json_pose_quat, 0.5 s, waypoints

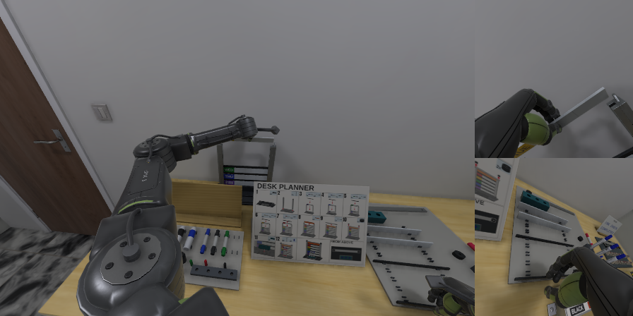R 626 -108 90, 0 1 -100, 97 23 1, 11, tips 14 34 125, 24 60 126, 6 60 125, -10 41 66, -22 40 59. L 561 619 341, 30 37 -88, -59 -66 -47, 0, tips 15 -41 124, 24 -54 125, 6 -54 126, -10 -43 56, -22 -42 51. Base. Head 53 31. Camera 79 74 680, 51 68 -52, 80 -60 0
{"right": {"position": [0.626, -0.108, 0.090], "rotation": [0.001, -0.622, -0.783, -0.004], "gripper": 0.011, "thumb": [0.014, 0.034, 0.125], "index": [0.024, 0.060, 0.126], "middle": [0.006, 0.060, 0.125], "ring": [-0.010, 0.041, 0.066], "little": [-0.022, 0.040, 0.059]}, "left": {"position": [0.561, 0.619, 0.341], "rotation": [0.231, -0.907, 0.344, -0.076], "gripper": 0.000, "thumb": [0.015, -0.041, 0.124], "index": [0.024, -0.054, 0.125], "middle": [0.006, -0.054, 0.126], "ring": [-0.010, -0.043, 0.056], "little": [-0.022, -0.042, 0.051]}, "base": [0.000, 0.000, 0.000], "head": [0.924, 0.549]}

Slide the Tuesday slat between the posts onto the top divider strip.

{"right": {"position": [0.626, -0.107, 0.090], "thumb": [0.015, 0.033, 0.124], "ring": [-0.010, 0.041, 0.065]}, "left": {"position": [0.557, 0.617, 0.328], "rotation": [0.297, -0.884, 0.347, -0.097], "thumb": [0.024, -0.091, 0.087], "index": [0.018, -0.028, 0.110], "middle": [0.004, -0.027, 0.107], "ring": [-0.010, -0.043, 0.055], "little": [-0.021, -0.041, 0.052]}}
